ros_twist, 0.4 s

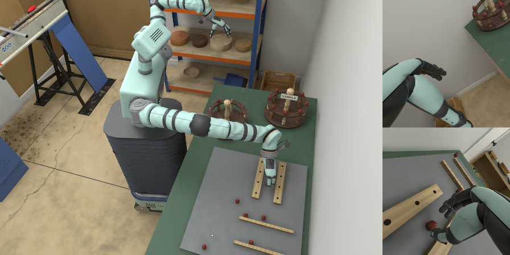R 635 -417 936, -1 0 -100, -1 -100 0, 28, tips 13 19 105, 20 60 106, 5 60 105. L 401 369 1147, 0 0 -100, -100 0 0, 81, tips 13 10 103, 18 -89 104, 3 -90 105. Base. Camera 452 -1070 2014, -12 65 -75, 99 10 -8

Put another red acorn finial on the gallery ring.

right_twist: {linear: {x: -0.005, y: -0.003, z: -0.029}, angular: {x: -0.01, y: -0.01, z: 0.00}}
right_gripper: {position: 0.029}
right_thumb: {thumb_x: 0.000, thumb_y: 0.000, thumb_z: 0.000}
right_index: {index_x: 0.000, index_y: 0.000, index_z: 0.000}
right_middle: {middle_x: 0.000, middle_y: 0.000, middle_z: 0.000}
left_twist: {linear: {x: 0.000, y: 0.001, z: 0.000}, angular: {x: 0.00, y: 0.00, z: 0.00}}
left_gripper: {position: 0.081}
left_thumb: {thumb_x: 0.000, thumb_y: 0.000, thumb_z: 0.000}
left_index: {index_x: 0.000, index_y: 0.000, index_z: 0.000}
left_middle: {middle_x: 0.000, middle_y: 0.000, middle_z: 0.000}
cmd_vel: {linear: {x: 0.000, y: 0.000}, angular: {z: 0.000}}
